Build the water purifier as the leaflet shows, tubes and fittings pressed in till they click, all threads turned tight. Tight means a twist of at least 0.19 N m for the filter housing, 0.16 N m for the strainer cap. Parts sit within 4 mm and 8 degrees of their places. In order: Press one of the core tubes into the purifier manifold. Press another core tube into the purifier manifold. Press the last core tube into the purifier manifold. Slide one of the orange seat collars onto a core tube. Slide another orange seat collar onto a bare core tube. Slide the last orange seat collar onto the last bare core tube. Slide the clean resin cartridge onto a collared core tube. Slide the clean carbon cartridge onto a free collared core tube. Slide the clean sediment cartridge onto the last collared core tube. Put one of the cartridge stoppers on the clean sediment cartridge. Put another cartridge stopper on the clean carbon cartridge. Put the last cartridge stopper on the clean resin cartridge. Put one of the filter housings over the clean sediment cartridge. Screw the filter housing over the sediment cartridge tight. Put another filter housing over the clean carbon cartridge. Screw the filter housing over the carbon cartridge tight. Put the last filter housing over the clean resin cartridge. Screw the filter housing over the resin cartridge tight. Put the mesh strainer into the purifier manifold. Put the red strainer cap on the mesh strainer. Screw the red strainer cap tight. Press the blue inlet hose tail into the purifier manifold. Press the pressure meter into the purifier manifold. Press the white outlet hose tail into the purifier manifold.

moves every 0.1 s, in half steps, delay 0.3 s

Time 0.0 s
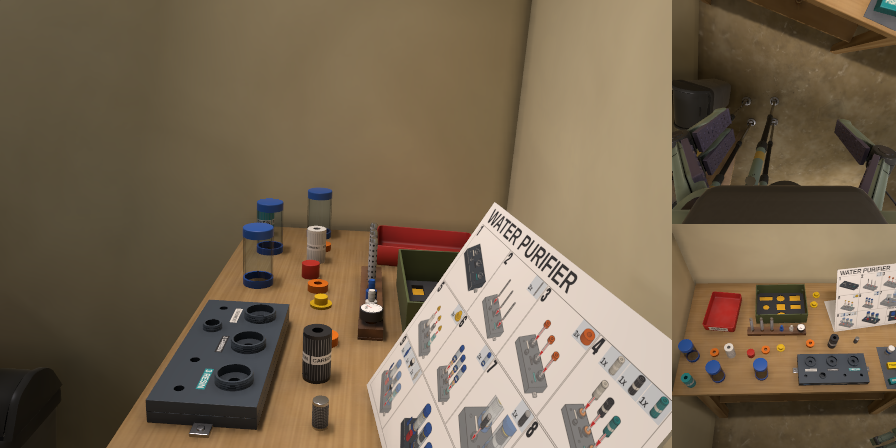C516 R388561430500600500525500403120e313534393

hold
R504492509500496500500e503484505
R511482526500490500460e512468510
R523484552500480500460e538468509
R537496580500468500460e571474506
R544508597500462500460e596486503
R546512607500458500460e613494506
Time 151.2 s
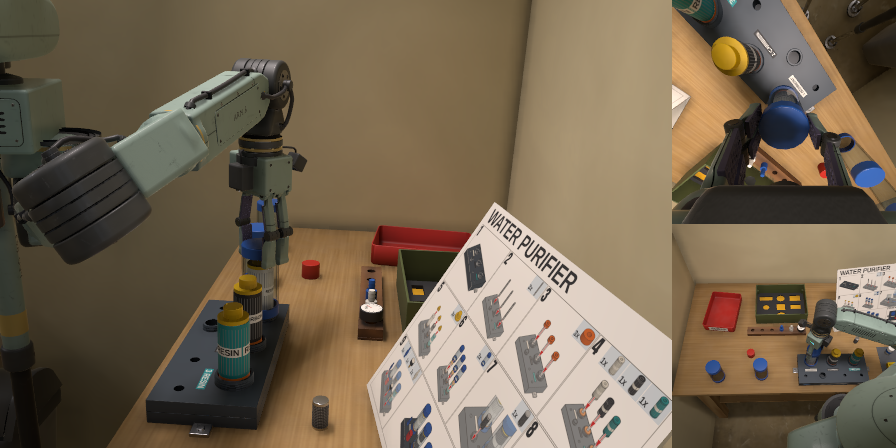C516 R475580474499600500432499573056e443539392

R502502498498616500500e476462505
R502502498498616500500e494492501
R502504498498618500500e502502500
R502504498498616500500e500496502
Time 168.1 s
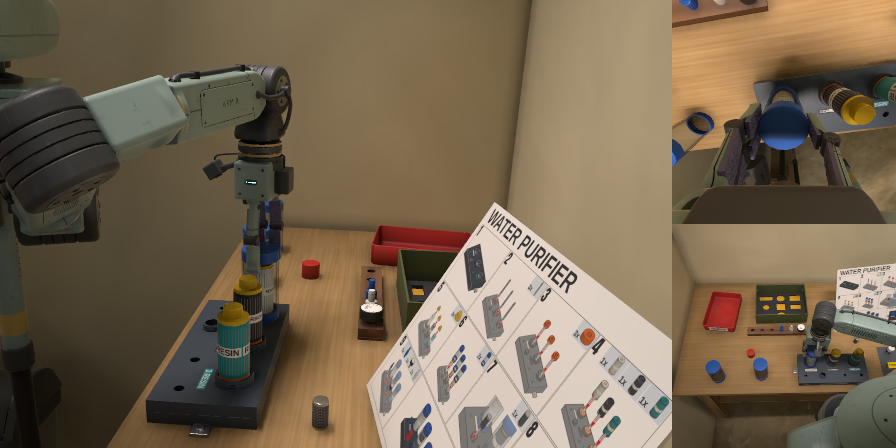C516 R475582474500600499459499409055e437529393

R500502498502598500500
R502502498502578500500
R502502498500546500500
hold
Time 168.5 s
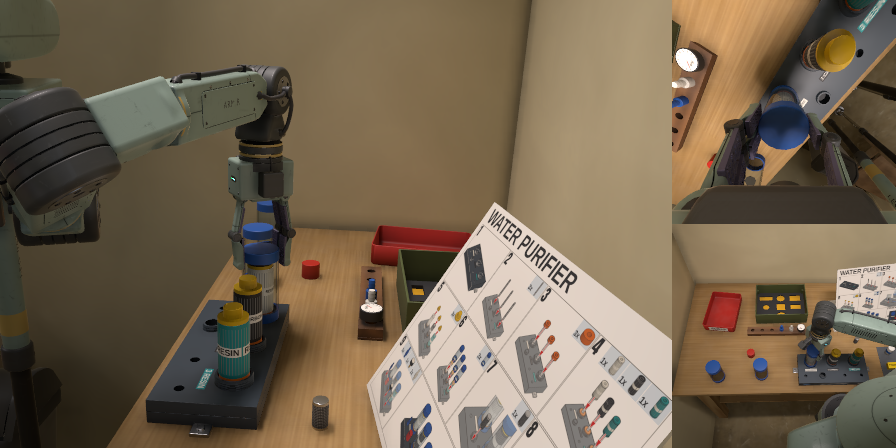C516 R475582474500600499409499459055e437529393

hold
hold
R500500498500502500512
hold
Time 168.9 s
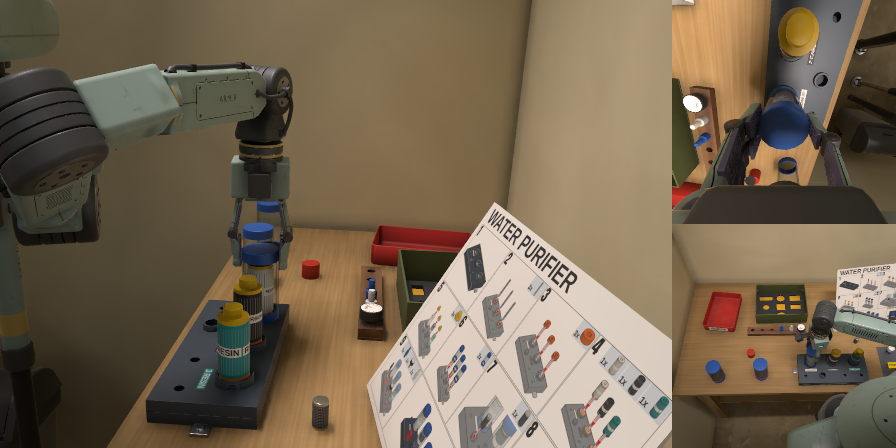C516 R475582474499600500400499493055e434525394

R500500500
hold
hold
hold
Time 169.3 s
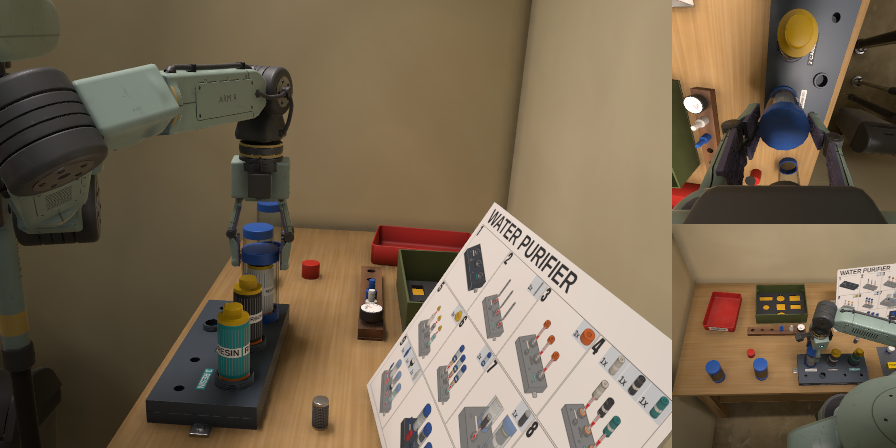C516 R475582474499600500400499494067e434525394

R500500500500486500500
R500500500500460500500
R500502500502432500500
R500502500500410498500
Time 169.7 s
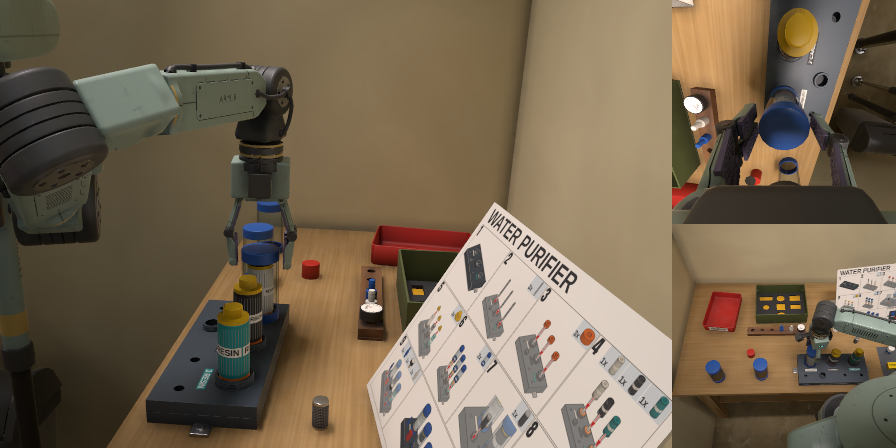C516 R475582474499600500400499493068e434526394

R500500500500396498500
R500500500500392500500e530548498
R500500500500392500500e517524503
R500500500500392500500e502500502
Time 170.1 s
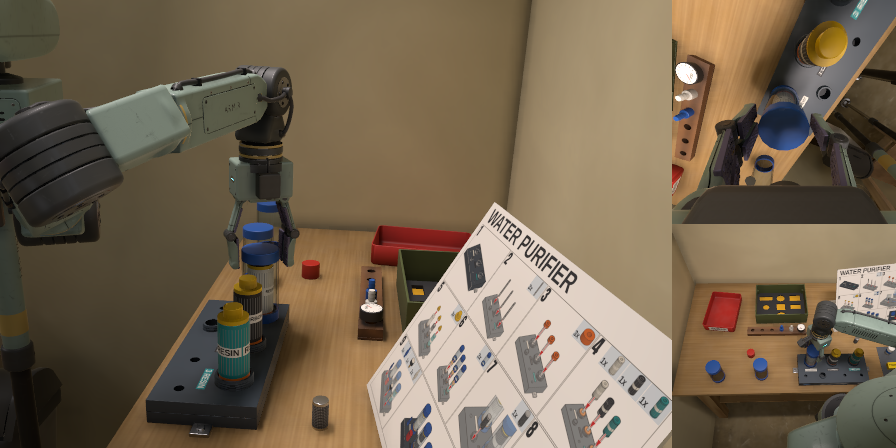C516 R475582474500600501412500453068e438534392

R500500500500392500500e498494500
R500500500500394500500e500498500
R500500500500394500500e500498500
R500500500500392500500e498496500
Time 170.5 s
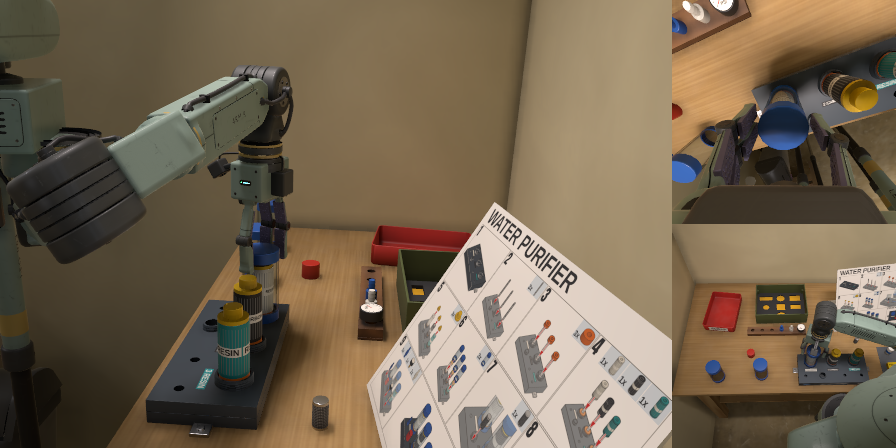C516 R475582474500600501478501402068e442540392

R500500500500394498500e500500500
R500500500500394498500e498496500
R500500500500402500500e504506499
R500500500500414500500e500502498
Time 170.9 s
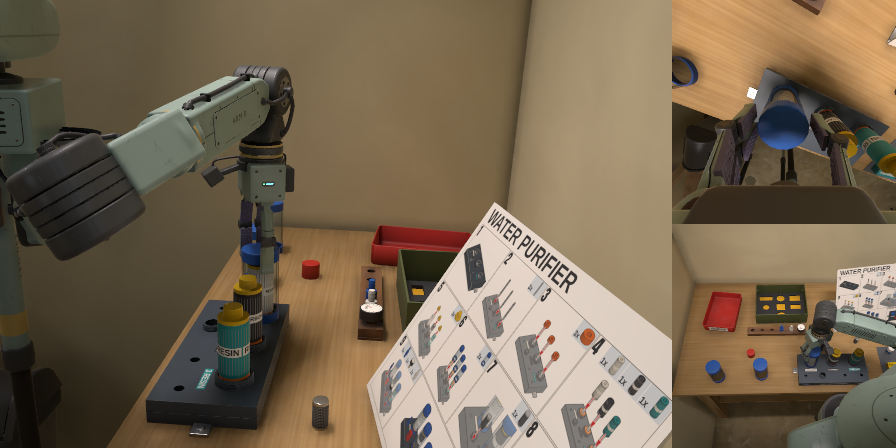C516 R475582474499600500552501414068e442540392

R502500500500442500460e494490499
R500500500500472500460
R500500500500492500460
R500500500500500500460
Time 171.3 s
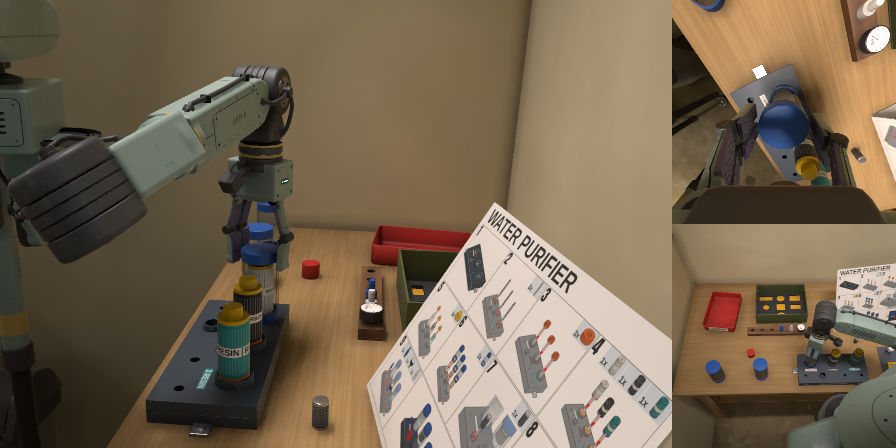C516 R475582474500600500593500464068e442539392

R500500500500502500460
R500500500500502500490
R500500500500500500490
R500500500500500500490
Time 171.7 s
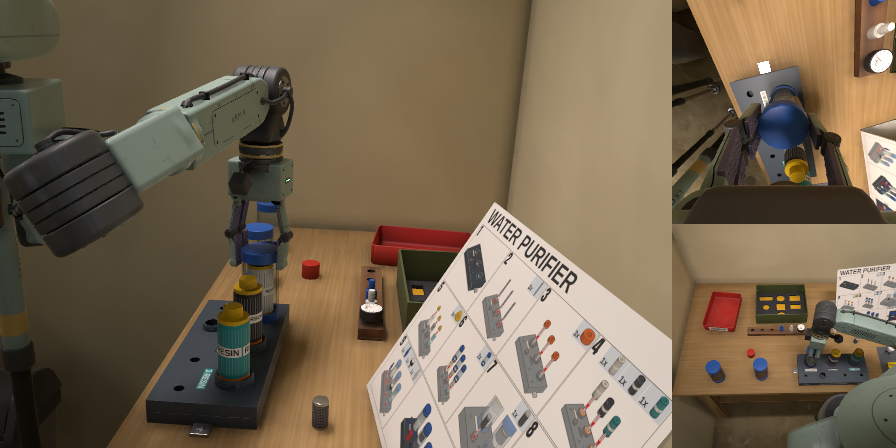C516 R475582474500600500595500470056e442539392

R500500500500514500500
R500500500500540500500e484474501
R500502500500570500500
R500502500500592500500
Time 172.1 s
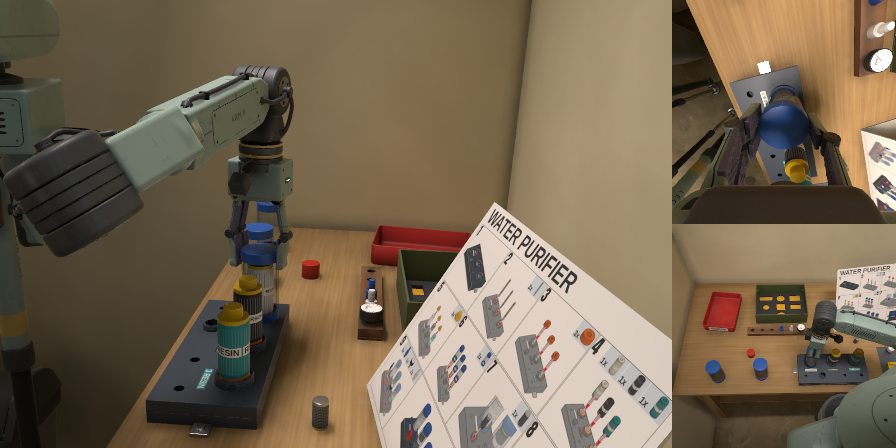C516 R475582474500600500595500470056e442539392

R502502500500604500500e478466504
R502502500500610500500e494490501
R502502500500612500500e502504500
R502502500500612500500e500500500
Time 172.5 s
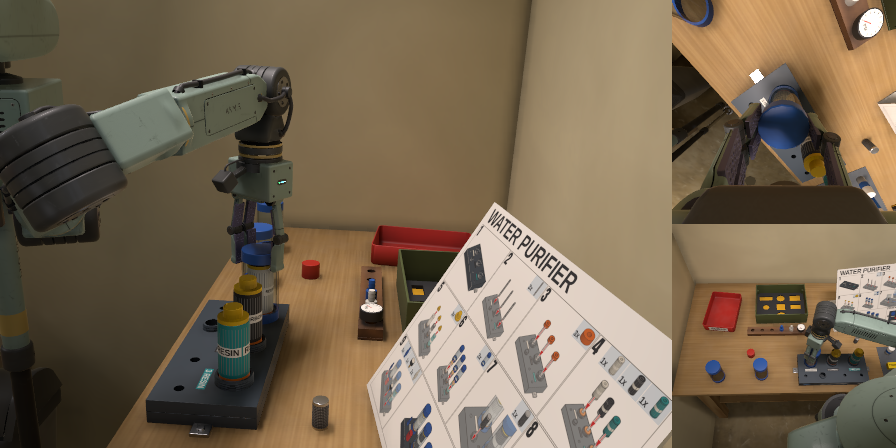C516 R475582474500600500567500426055e436530393

R502502500500612500500e500500500
R502502500500610502500e502502500
R502502500500610502500e502502500
R502502498500608500500e502506500
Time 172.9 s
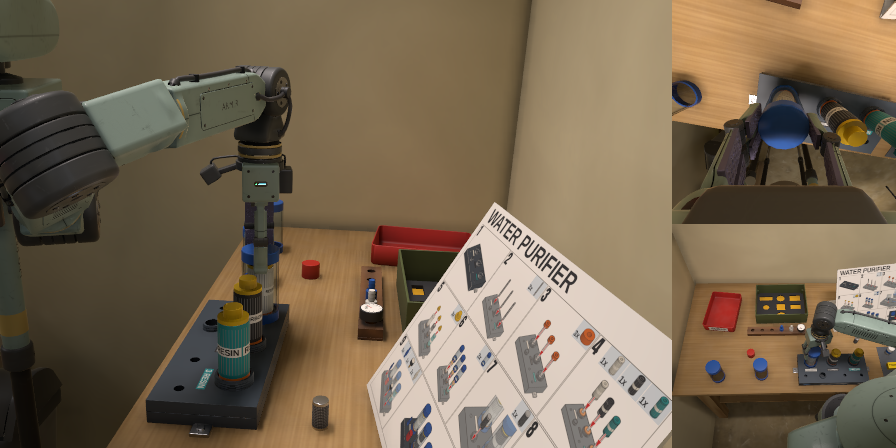C516 R475582474500600500504500400055e436530393

R502502498500602500500e498498502
R502502498500586500500e502504500
R502502498500558500500
R502502498500532500500
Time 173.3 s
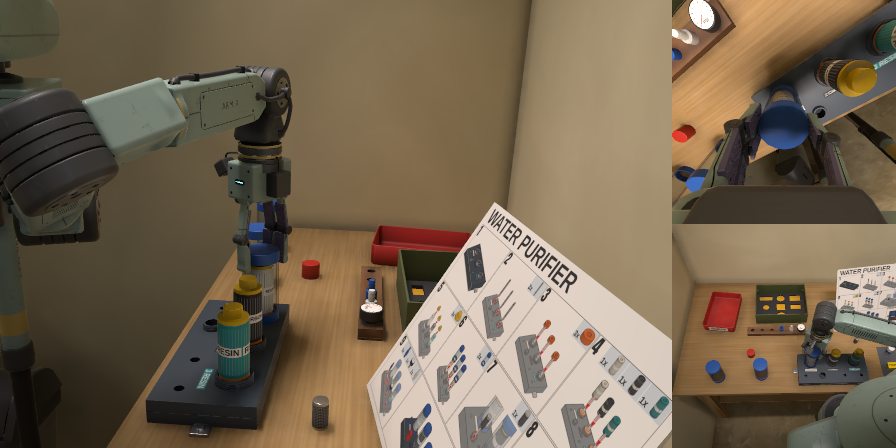C516 R475582474500600500426500433055e436530393

hold
hold
R502502498500504500516
hold
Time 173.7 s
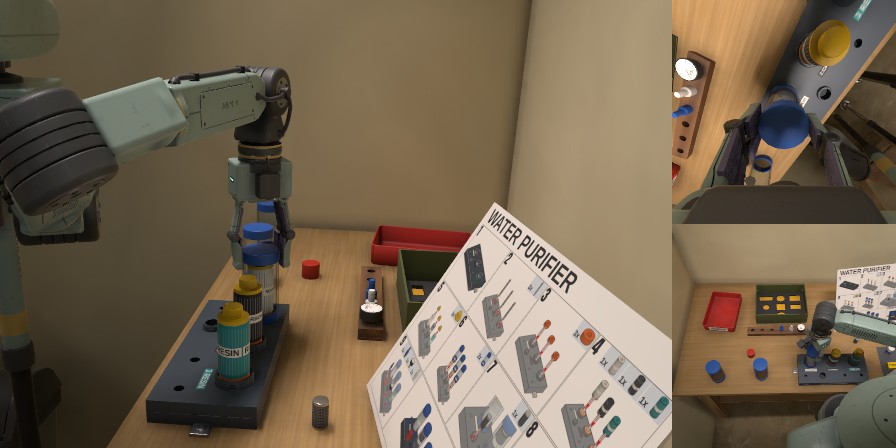C516 R475582474500600500408500460056e436529393

hold
hold
R500498500
hold
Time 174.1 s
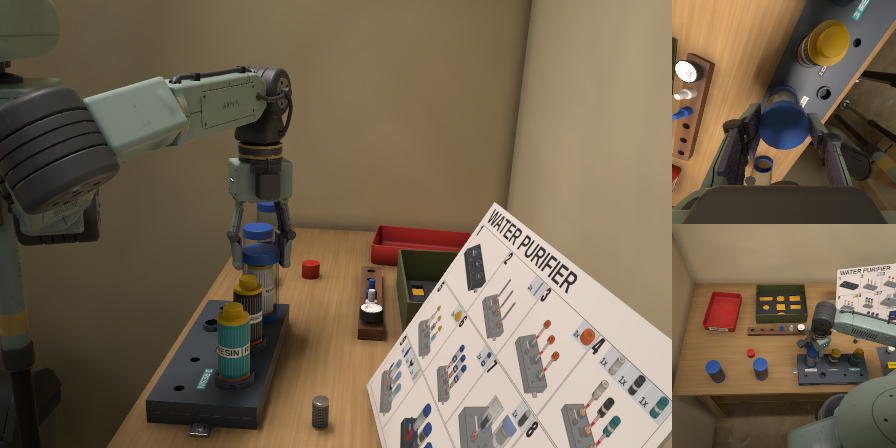C516 R475582474500600500408500461060e436529393

hold
hold
R500478500
R499454504500498500500
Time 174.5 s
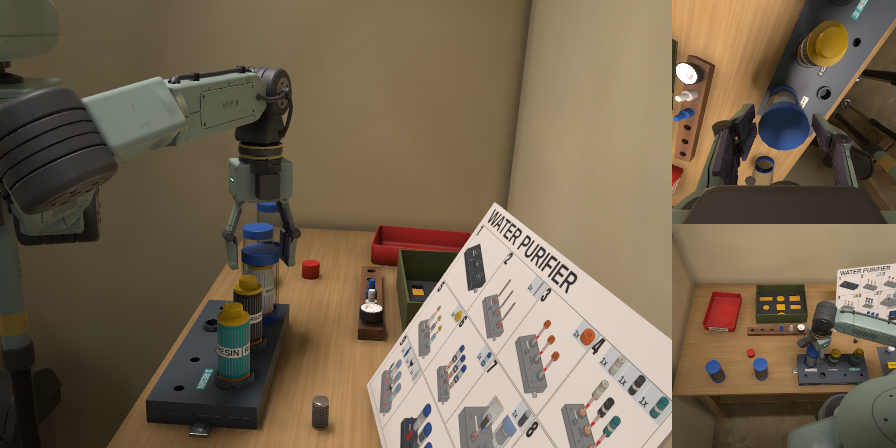C516 R475582474500600500408500462072e436529393

R497434527500490500500
R497432556500478500505e551474541
R495458587500466500500e595498556
R493490606500458502500e610506571
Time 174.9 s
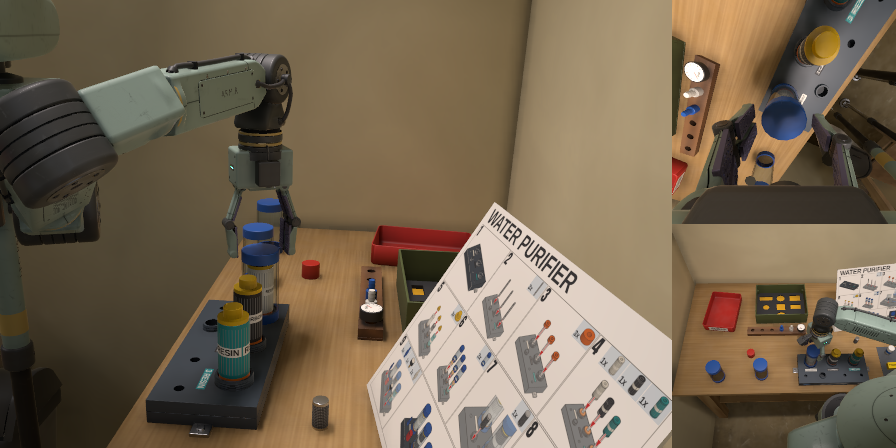C516 R475576475500600500408500461072e436528394

R493508618500454502500
R493510618500454500500e603504597
R492510620502454498500e605518607
R492512620502454500500e592516612
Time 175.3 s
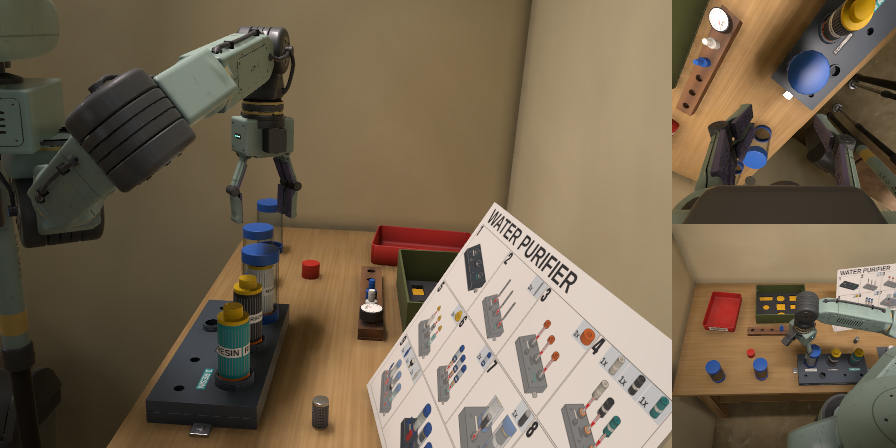C516 R474569496499600500423499436077e457525409

R491512618500454500500
R491510614502454500500
R491510616502452500500
R493512616502454500500
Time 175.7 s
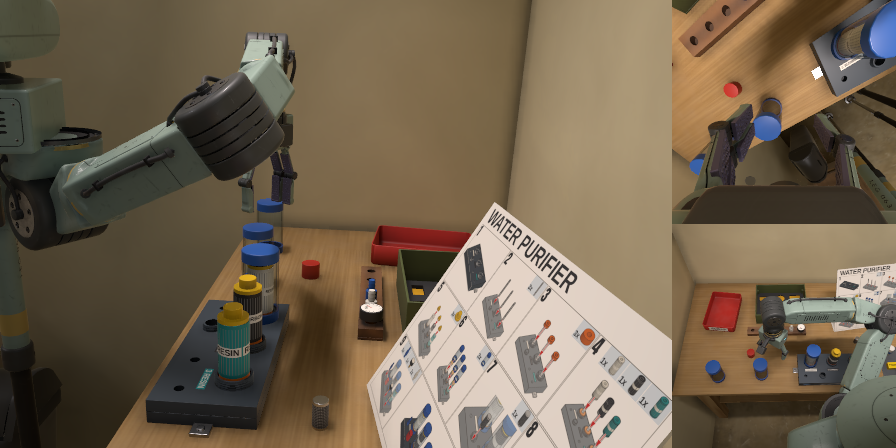C516 R473571520499600499447499415077e475527432

R493512618502454498500e528506619
R493512616502456498500e519506614
R493512616502454500500e513512616
R493512614502454500500e507516613
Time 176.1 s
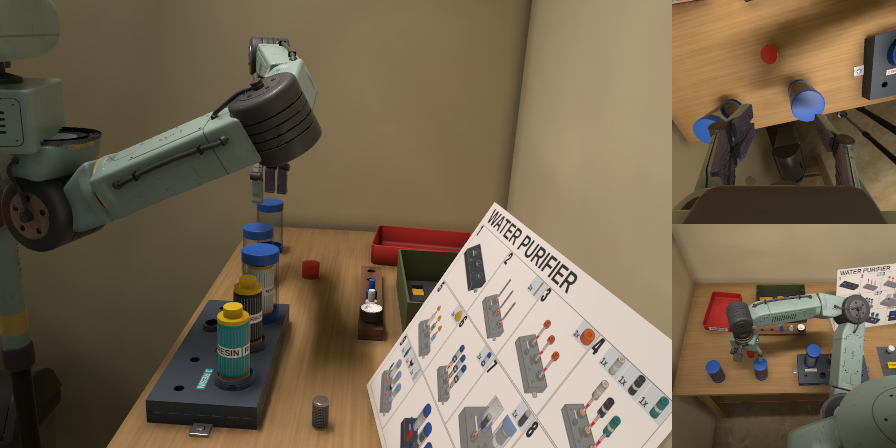C516 R471573541499600499474499403077e483527450

R496516599502462500500e501518596
R497518576502470500500e496514572
R499518553504478499500e497514547
R499518533502486498500e500514529
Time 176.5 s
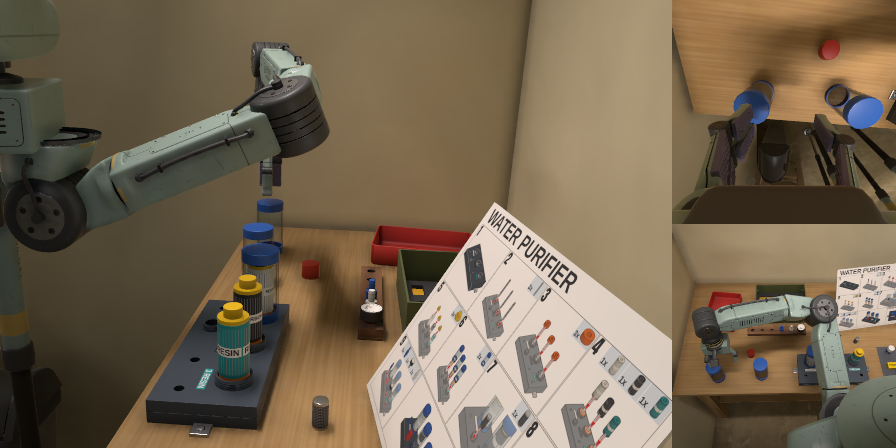C516 R469575564499600499506499400077e486530475

R501514516502494498500e502512512
R501510506e503508504
R502506502e502502498
hold
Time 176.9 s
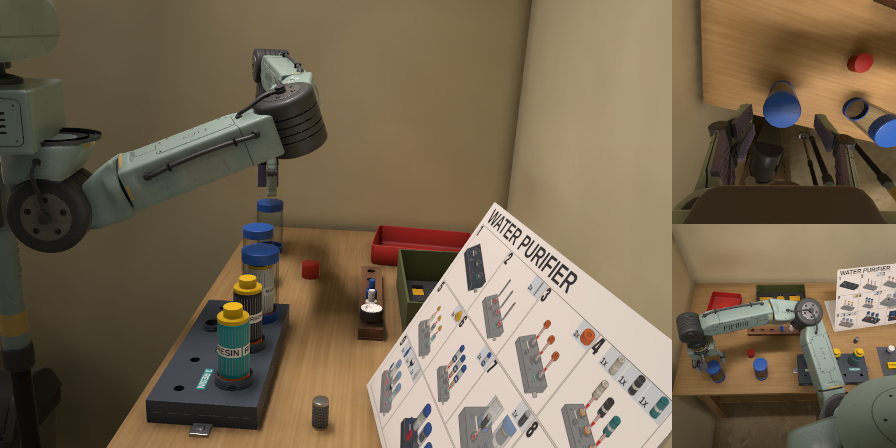C516 R469579574500600499520499402077e485532487

R500500500
hold
hold
R500516500
R500532500
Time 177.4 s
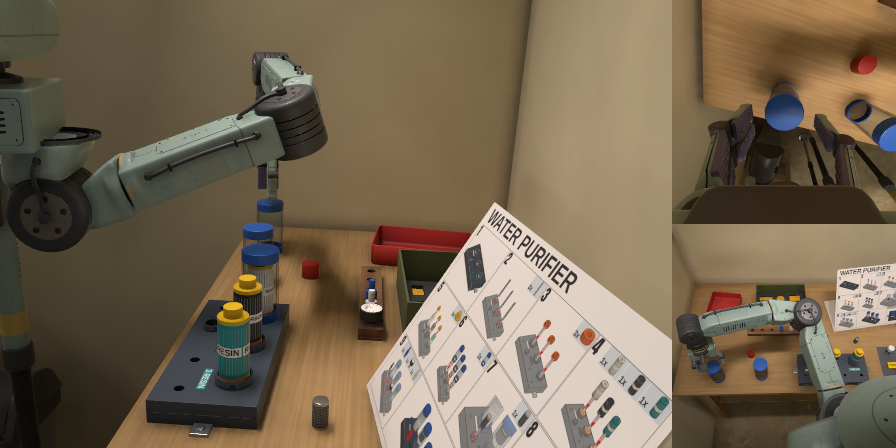C516 R469580575500600500520500402077e485533487

R502542500
R500536500
R500530500
R500522500
hold
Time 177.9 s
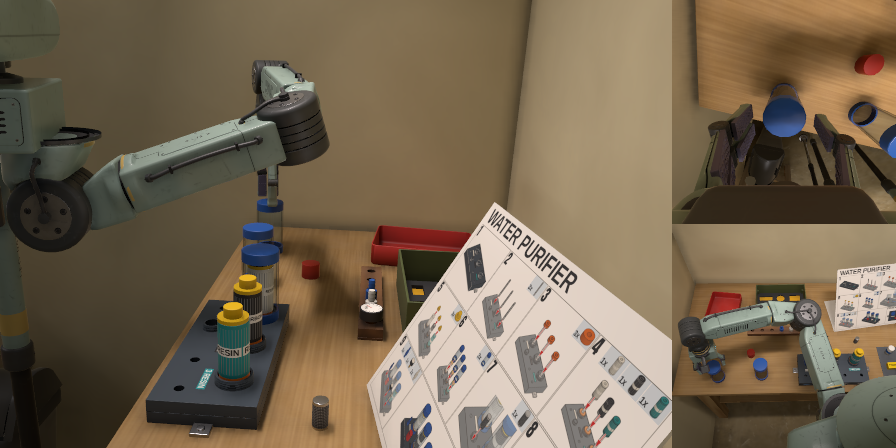C516 R469585575500600500520500402077e486536487

hold
hold
R500500500500500500460
R500500500500500500460
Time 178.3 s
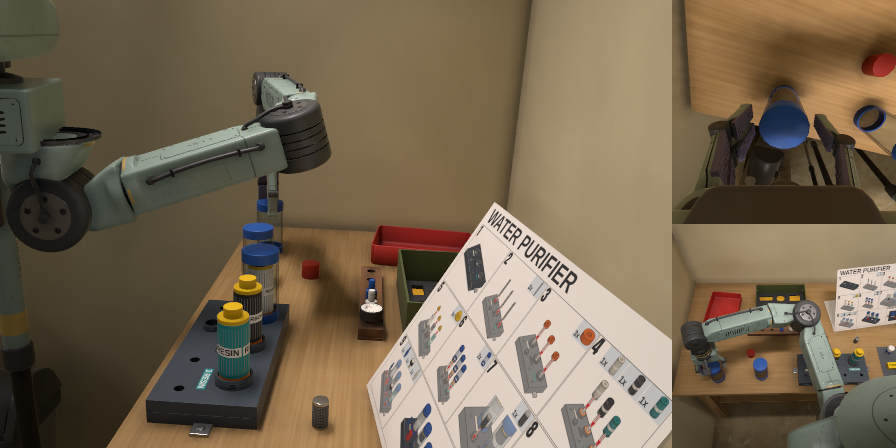C516 R469590575500600500520500402077e487538487

R500500500500500500460
R500500500500500500460
R500500500500500500460
R500500500500500500460
R500500500500500500490
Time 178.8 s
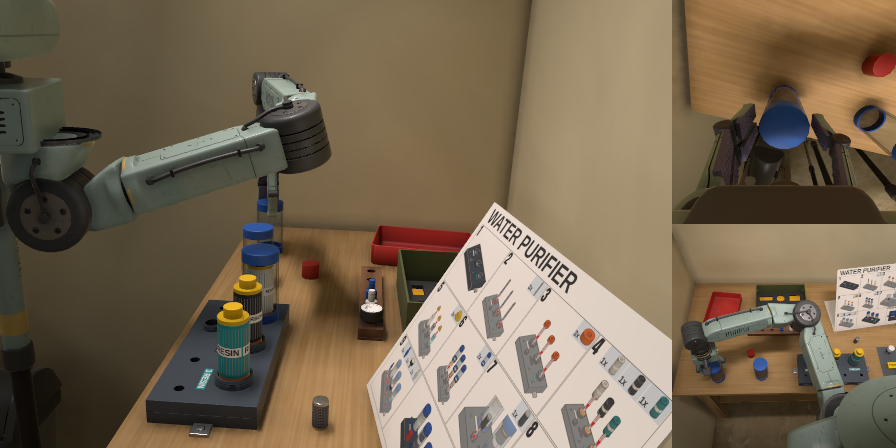C516 R469590575500600500520500402062e487538487

R498500500500500500490
R498500500500500500490
hold
hold
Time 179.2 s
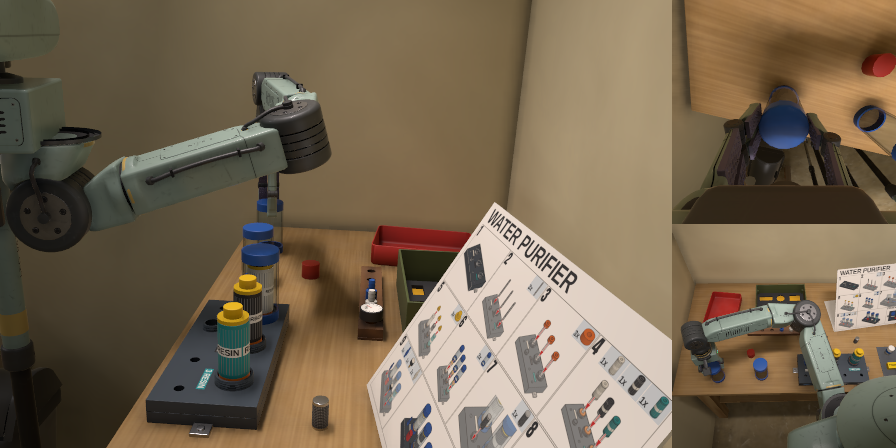C516 R469590575500600500520500402056e487538487

hold
R503478495500494500500e496486493
R508456488500484500500e495478487
R518440470500462500500e500482469
R529440451500440500500e505494456
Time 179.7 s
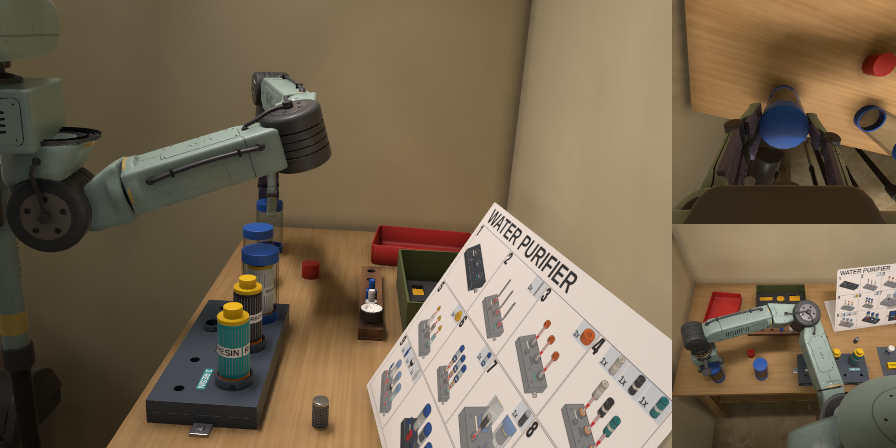C516 R469589575500600500520500402055e487538487

R538446437500424500500e509504445
R538456435498420500500e508508447
R538460435498420500500e503498444
R536460436498420500500e496484440
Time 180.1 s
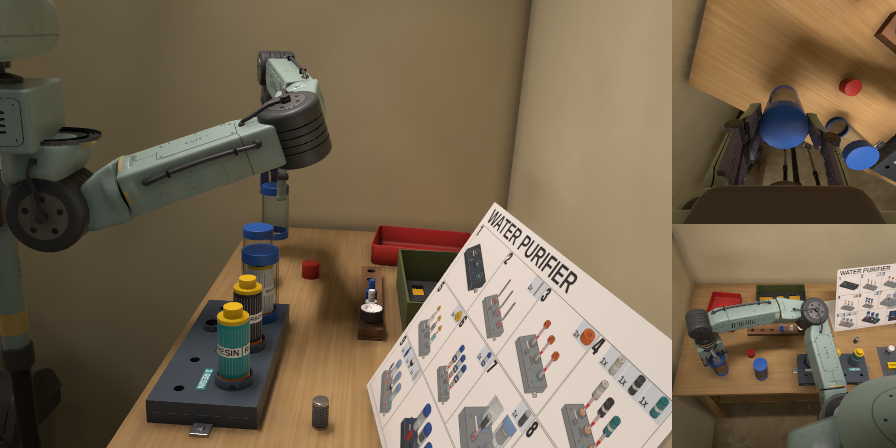C516 R474576566500600501556501417055e488536478

R535460432498420500500e496486440
R530460429500418500500e489478435
R526462427500420500500e489486437
R523458422500418498500e485484434
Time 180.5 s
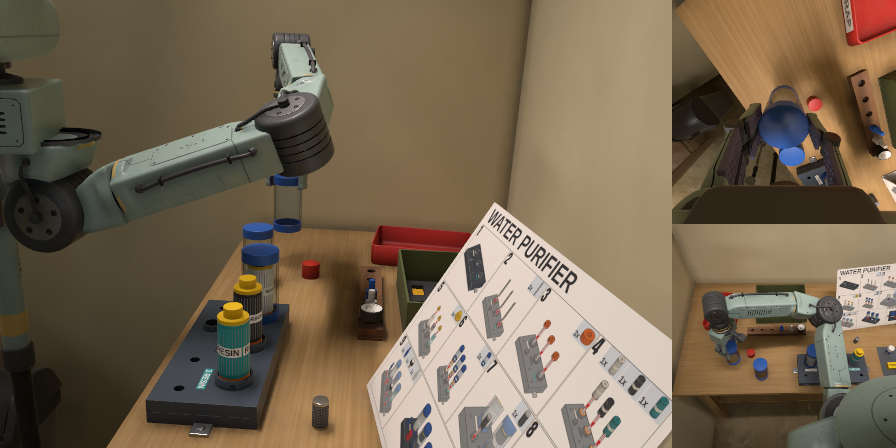C516 R482568552500600500592500461055e488534466

R519458421500420500500e483484434
R516460419498420500500e475476429
R513460414498418500500e473480428
R508460411498418500500e469484427
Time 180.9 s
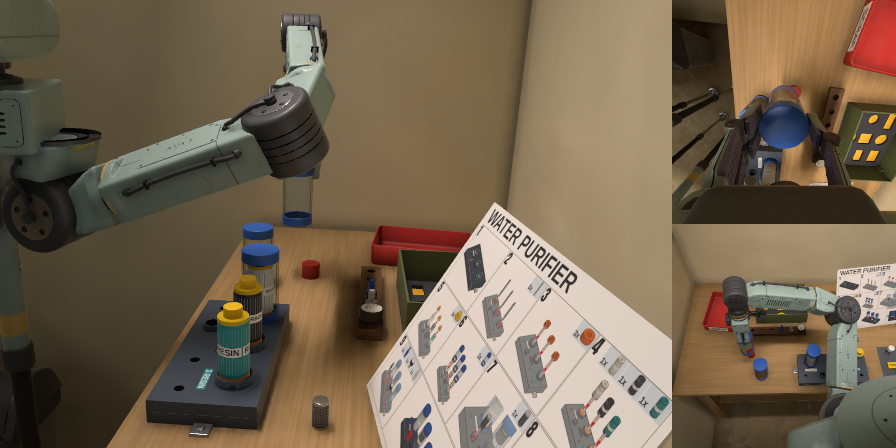C516 R486560537500600501599500516055e485531452

R506460407500418500500e462484424
R501460406500418500500e456480423
R501460406498420500500e457486427
R500464410498424500500e463496436
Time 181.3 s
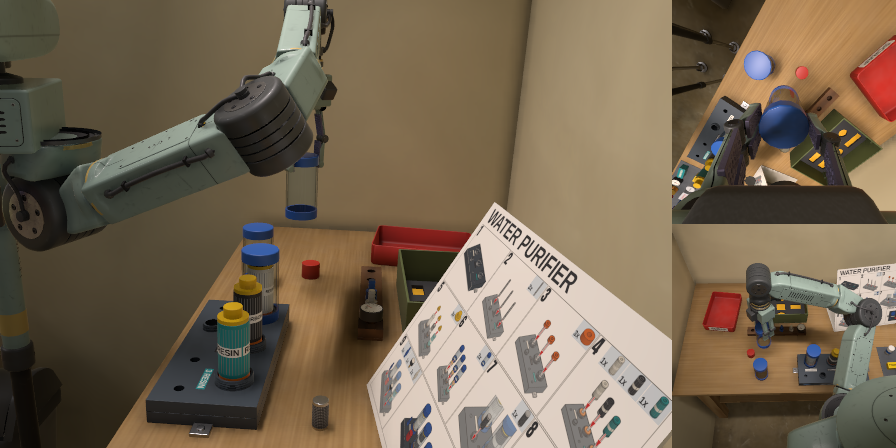C516 R488553521500600500579500562055e480529440

R501472422498432500500e464498444
R501482436500446500500e464494452
R501492455500462500500e470494465
R500500469500474500500e479498476
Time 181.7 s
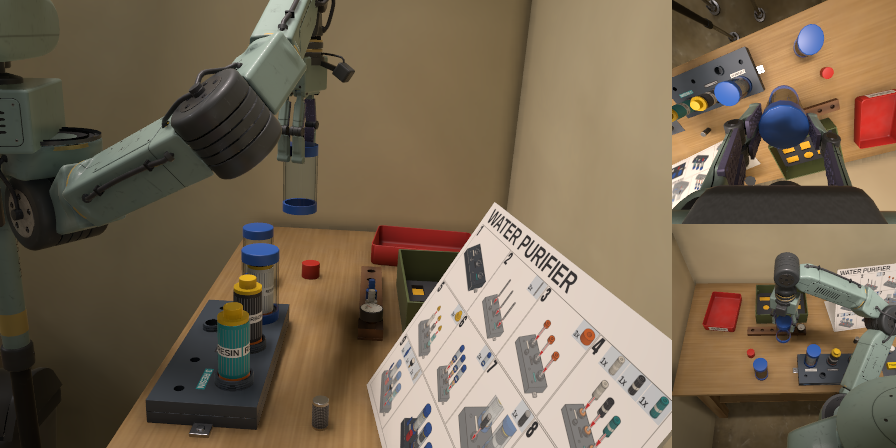C516 R488545500500600500529500596055e470526422

R499506486498486500500e485496487
R501508494498494500500e488492492
Re491492496
hold
